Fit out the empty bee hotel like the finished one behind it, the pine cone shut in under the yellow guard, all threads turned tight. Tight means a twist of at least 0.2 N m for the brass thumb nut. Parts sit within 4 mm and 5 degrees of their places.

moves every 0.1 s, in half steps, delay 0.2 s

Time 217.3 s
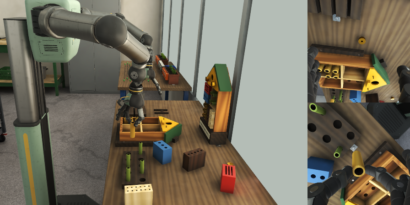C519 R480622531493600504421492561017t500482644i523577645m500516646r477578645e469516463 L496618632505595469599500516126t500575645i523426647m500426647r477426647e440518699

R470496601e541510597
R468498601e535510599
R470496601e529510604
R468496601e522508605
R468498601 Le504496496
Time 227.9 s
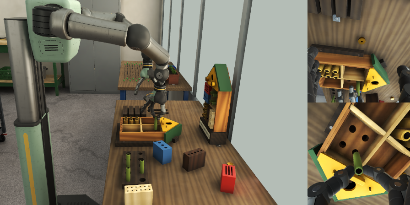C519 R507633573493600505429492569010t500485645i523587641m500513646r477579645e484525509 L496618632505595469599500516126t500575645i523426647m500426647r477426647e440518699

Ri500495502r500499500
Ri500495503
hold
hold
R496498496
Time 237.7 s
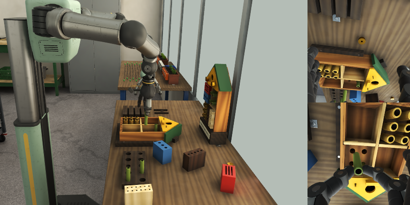C519 R495622566497600508473492596010t500484645i523578645m500513646r477578645e482520491 L496618632505595469599500516126t500575645i523426647m500426647r477426647e440518699

R500556502
R498542496
R498520496
hold
hold
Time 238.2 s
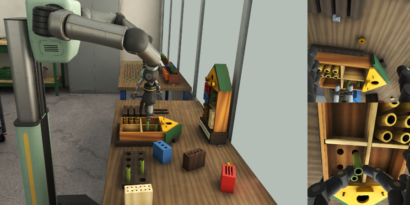C519 R496633572497600508473492596010t500484645i523578645m500513646r477578645e483527501 L496618632505595469599500516126t500575645i523426647m500426647r477426647e440518699

hold
hold
R498500498
R496500496
R496500496
hold
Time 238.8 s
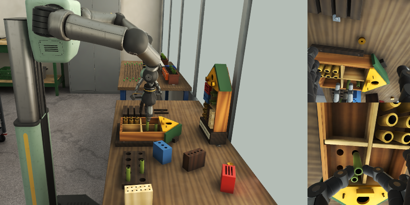C519 R496634572497600508473492596010t500484644i523578645m500513646r477578645e483528501 L496618632505595469599500516126t500575645i523426647m500426647r477426647e440518699

hold
R498502498
R498506498498500498500
R498508498
R498508498
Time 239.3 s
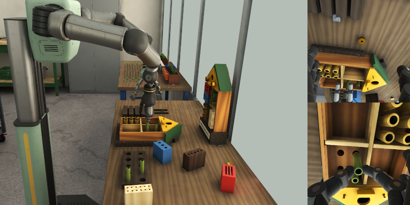C519 R496634571497600508473492596010t500484645i523578645m500513646r477578645e483528500 L496618632505595469599500516126t500575645i523426647m500426647r477426647e440518699

R498508498
R498508498
R498510498
R498510498
R498508498
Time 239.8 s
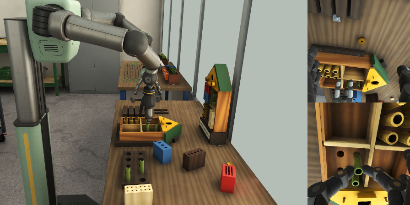C519 R496637571498600507473493596010t500484645i523578645m500513646r477578645e483529502 L496618632505595469599500516126t500575645i523426647m500426647r477426647e440518699

R498508498
R498508498
R498508498
R498508500
R496510498
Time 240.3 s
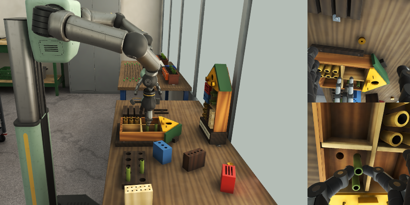C519 R496640571498600507472493596010t500484645i523578645m500513646r477578645e482531502 L496618632505595469599500516126t500575645i523426647m500426647r477426647e440518699

R496510498
R498510498
R498506498
hold
R498498498
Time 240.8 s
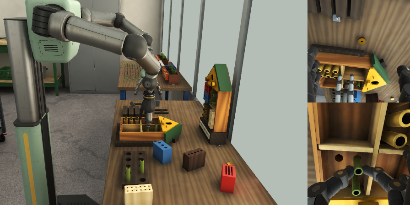C519 R496643571498600507473492596010t500485644i523578645m500513646r477578645e482533503 L496618632505595469599500516126t500575645i523426647m500426647r477426647e440518699

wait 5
Rt500507498m500489496
R498500498500498500500t500502499m500497499
Rt500499500m500501500
hold
Rt500499500
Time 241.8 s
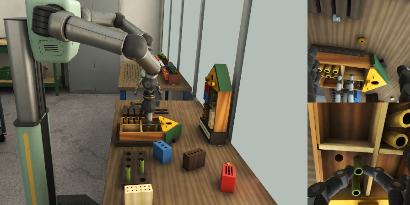C519 R496643571498600507472493596012t500484645i523578645m500513647r477578645e482533503 L496618632505595469599500516126t500575645i523426647m500426647r477426647e440518699

Rt500499500m500501500
Rt500496500m500503500
R496494500t500495500m500504500
R496476498500498500500t500497500i500504498r500504498
R499458494500490500500t500499500i500514492r500514492
R499450472500468500500i500516490r500519489
R498454445500446500500i500513492m500501500r500515490
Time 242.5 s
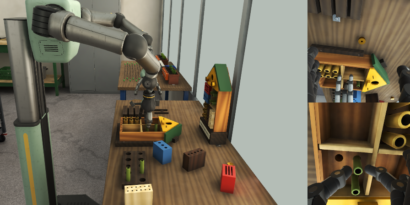C519 R496641571498600507471493595021t500479645i523579645m500518647r477579645e482532502 L496618632505595469599500516126t500575645i523426647m500426647r477426647e440518699

R497472417500436500500i500511492r500511491
R497490397500434500500i500508494r500504496e489464434
R498498391500436502500i500507495r500503497e482468430
R498498393500436502500e481472437
R498498393500434500500r500504497e479472439
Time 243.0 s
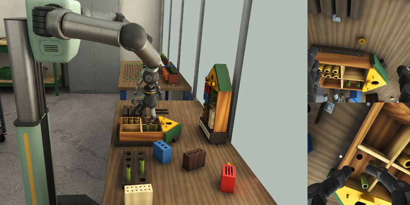C519 R496632555495600505431493572022t500479645i523598633m500519647r477596635e481522489 L496618632505595469599500516126t500575645i523426647m500426647r477426647e440518699

R498500391500434500500e476474441
R496498391500434500500i500502498r500505496e473480439
R496498393500434500500r500504496e465496436
R496500393500436500500r500504496e459512433
R496500391500436500500e453518432
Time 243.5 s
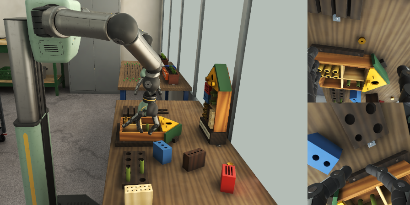C519 R495632525492600501402492519022t500479645i523601631m500519647r477598633e474514471 L496617632505595469599500516126t500575645i523426647m500426647r477426647e440518699

R498498389498434500500r500502498e453510438 Le502500496
R496500393498434500500e454510446
R497502399500432500500e455508453
R497510405500434500500r500503498e460510461
R497530439498446500500e478520481
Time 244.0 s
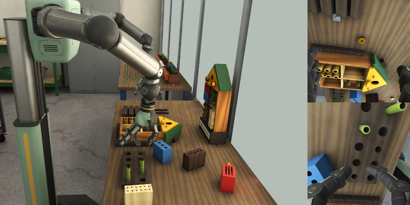C519 R494632496492600496409491461022t500479645i523601631m500519647r477597634e460517453 L496617632505595469599500516126t500575645i523426647m500426647r477426647e440518699

R496548479498462500500r500504497
R498546498500480500500r500504496
R502532504
R498518504r500503497
Rr500503498
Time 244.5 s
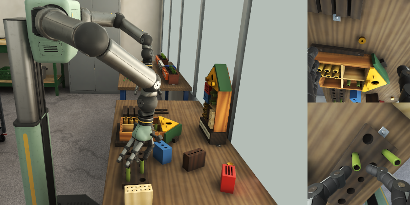C519 R494641482493600493433491426022t500479645i523601631m500519647r477600631e455522449 L496617632505595469599500516126t500575645i523426647m500426647r477426647e440518699

R496498500
Rr500503497
hold
Rr500501499
hold
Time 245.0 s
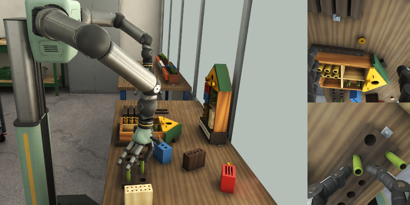C519 R494643483494600493433491426022t500479645i523601631m500519647r477602630e456523449 L495617632505595469599500516126t500575645i523426647m500426647r477426647e440518699

R498496504
hold
hold
hold
R500498500500498500500t500503500i500502498m500496500
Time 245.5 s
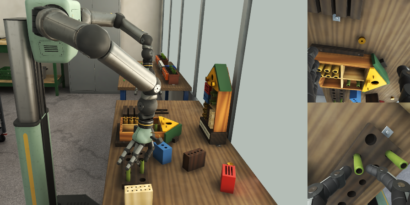C519 R494643483494600493433491426022t500479645i523601631m500519647r477603629e456523449 L496617632505595469599500516126t500575645i523426647m500426647r477426647e440518699

Rt500505500m500494500
R498498500
Rt500505500i500502498m500494500
Rt500505500m500494500
R498496500t500503499i500502499m500494498r500499501
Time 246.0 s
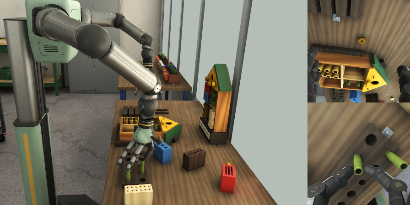C519 R494643483494600493434491426014t500483645i523601631m500515647r477603629e456523450 L496618632505595469599500516126t500575645i523426647m500426647r477426647e440518699

R498480500t500506497i500499501m500488494r500494505
R498458502t500510495i500495504m500483491
R499432506i500494505r500494505
R500420518500496500500t500511495i500494505m500484493r500494505
R505438549500494500500t500511496i500494505r500494505
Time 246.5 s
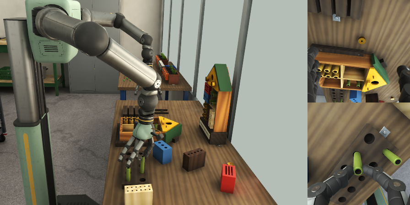C519 R494637483494600493434491426010t500484645i523598633m500512646r477598633e454521448 L496618632505595469599500516126t500575645i523426647m500426647r477426647e440518699

R511464582498494500500i500494505r500493505
R517482603498494500500r500493504
R516488606500494502500e564496572
R514492604500494502500r500495503e562498577
R515490602500494500500r500493504e556502579
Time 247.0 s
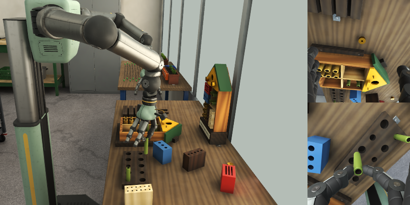C519 R498625501495600492438491422010t500484645i523589640m500512646r477588640e461516454 L496618632505595469599500516126t500575645i523426647m500426647r477426647e440518699

R511490602e548504578
R515490602502496498500e545500582
R515492602502494498500e544506588
R516490604500494500500e538500595
R515490602500494500500e533486600
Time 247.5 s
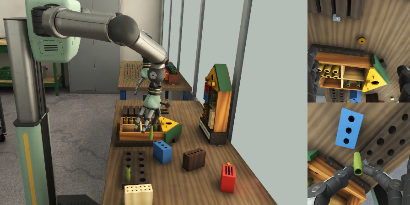C519 R502623529495600492441491420010t500484645i523588641m500512646r477581644e475516474 L495618632505595469599500516126t500575645i523426647m500426647r477426647e440518699

R515492602500494500500e530486606
R515492600500494500500
R514498594502494498500
R507528561502496498500
R503556528
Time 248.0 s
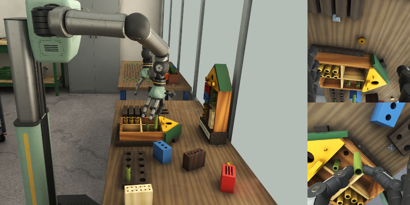C519 R507621557495600492446490416010t500484645i523588641m500512646r477581644e484514500 L496618632505595469599500516126t500575645i523426647m500426647r477426647e440518699

R500558504500498500500
R498542496
R498520496
R496506498
hold
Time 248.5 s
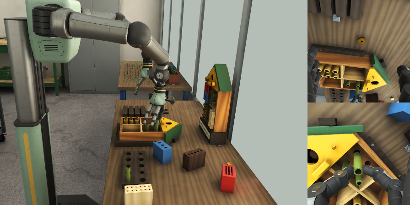C519 R508633563495600492448490415010t500484645i523588641m500512646r477581644e485522511 L496618632505595469599500516126t500575645i523426647m500426647r477426647e440518699

hold
hold
hold
R498498496
R499498494
hold
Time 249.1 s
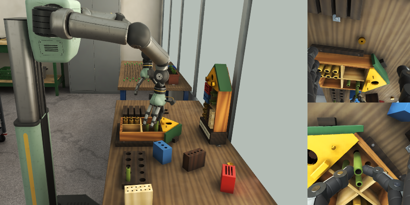C519 R508634563495600492448491415010t500484645i523588641m500512646r477581644e485523511 L496618632505595469599500516126t500575645i523426647m500426647r477426647e440518700

hold
hold
R496500498502500498500
R496504498504500498500
R496506496506500499500
R496508496
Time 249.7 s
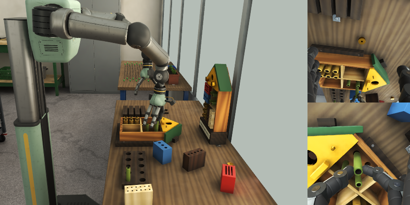C519 R508634563496600493448492415010t500484645i523588641m500512646r477581644e485523510 L496618632505595469599500516126t500575645i523426647m500426647r477426647e440518699

R498508496
R498510500
R498510500
R496508498
R498508498
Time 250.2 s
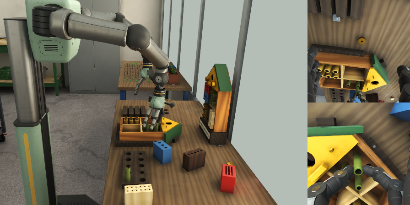C519 R508637563496600495448494415010t500484645i523588641m500512646r477581644e484524508 L496618632505595469599500516126t500575645i523426647m500426647r477426647e440518699

R498510498
R496510498
R498508496
R498508498
R498508498
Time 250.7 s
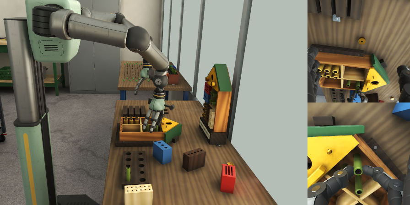C519 R508640563496600495448494415010t500484645i523588641m500512646r477581644e484526509 L496618632505595469599500516126t500575645i523426647m500426647r477426647e440518699

R498508498
R498508498
R498508498
hold
hold
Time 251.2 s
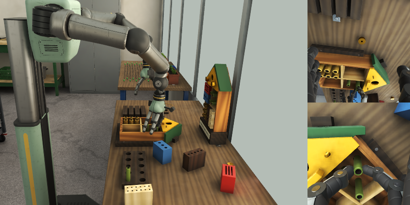C519 R508642563496600495448494415010t500484645i523588641m500512646r477581644e484528510 L496618632505595469599500516126t500575645i523426647m500426647r477426647e440518699

hold
Rt500508497i500501499m500488496r500499500
Rt500503499i500501500m500496499
Rt500499500m500500499r500501500
Ri500501499m500500499r500501500
Rt500499500m500500499
Rt500499500i500499501m500501500
Rt500497500i500498502m500503500
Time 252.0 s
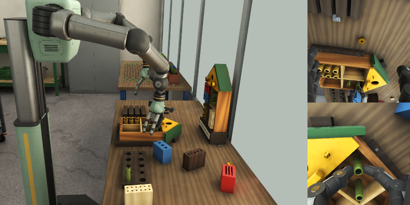C519 R508643563496600495448494415014t500483645i523587641m500514646r477581644e484528510 L496618632505595469599500516126t500575645i523426647m500426647r477426647e440518699

R496494498t500495500i500499501m500504500
R496478498t500497500i500503498r500503499
R497460494i500509494r500511493
R491450473i500510493m500502500r500511493
R486452446498500500500i500507495r500515489
R479470421i500509493
